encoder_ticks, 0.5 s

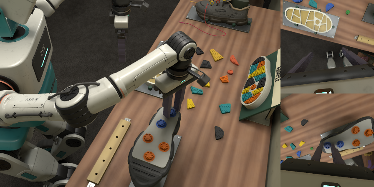R joints 112 20 -96 51 -75 103 -96, 587 -192 194, 1 0 -100, -80 -60 -1, 35. L joints 119 35 -94 100 -64 98 -114, 418 138 185, 0 0 -100, 0 -100 0, 128. Torso joints 242. Base. Camera 463 -767 897, 2 68 -74, 100 -1 2
3321,2273,952,2624,1195,3225,960,35,3405,2443,973,3189,1319,3160,755,128,242,0,0,2048

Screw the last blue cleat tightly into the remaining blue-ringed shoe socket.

3318,2268,955,2615,1191,3229,893,14,3405,2444,973,3188,1318,3160,755,128,242,0,0,2048
